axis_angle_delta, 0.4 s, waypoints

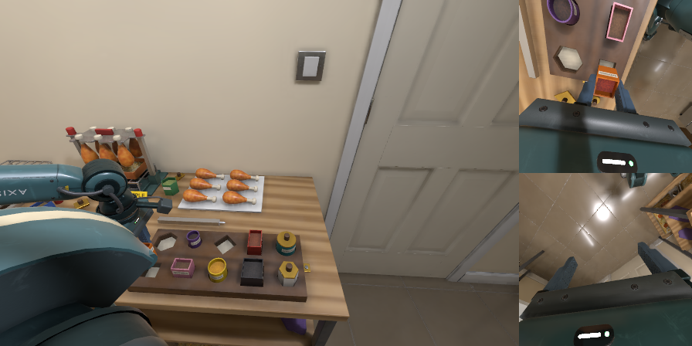R 330 -399 330, 0 0 -100, 0 100 0, 110. L 188 442 100, -1 -1 -100, -86 -51 1, 33. Base. Head 34 34. Camera 102 50 524, 68 46 -57, 56 -83 0

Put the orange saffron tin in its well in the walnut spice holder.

right position: 0.0 0.0 0.0
left position: 0.0 0.0 -1.1; rotation: -0.55 -0.65 -0.52 0.1; gripper: 0.1
